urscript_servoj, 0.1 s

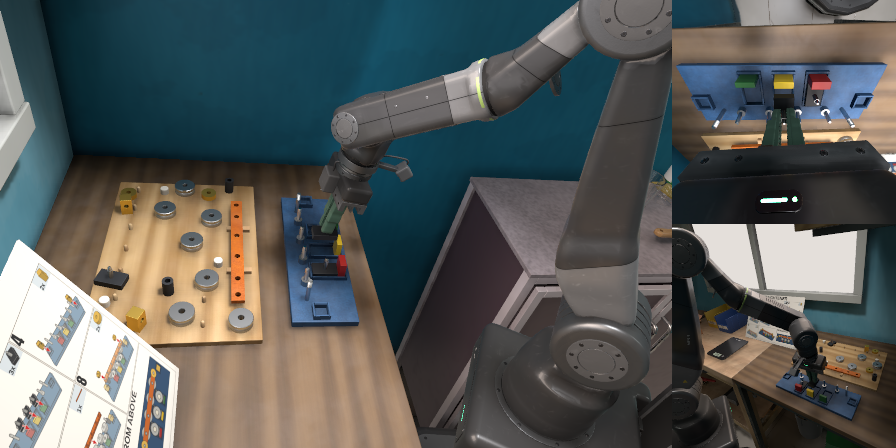R joints 8 29 97 12 45 -51, 506 -97 941, 17 12 -98, -57 82 0, 7. Torso joints 443. Base. Camera 335 555 1509, 18 -75 -64, -92 -36 17
servoj([0.1447, 0.5102, 1.6919, 0.2036, 0.7932, -0.8824])
rq_move(239)
set_torso([0.443])
set_base([0.000, 0.000, 0.0000])

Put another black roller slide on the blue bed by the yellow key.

servoj([0.1445, 0.5150, 1.6943, 0.2051, 0.7861, -0.8843])
rq_move(255)
